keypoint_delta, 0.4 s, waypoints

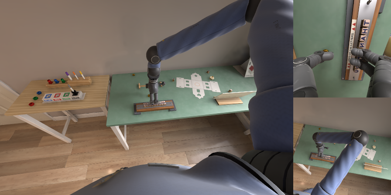R 42 656 516, 0 100 -2, 12 -2 -99, 44, tips 0 -34 159, 15 33 160, -15 33 160. Base. Camera 1502, 0 78 62, 100 0 0

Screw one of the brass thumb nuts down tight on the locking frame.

R481514556501499491499500511t500505500i500494500m500494500
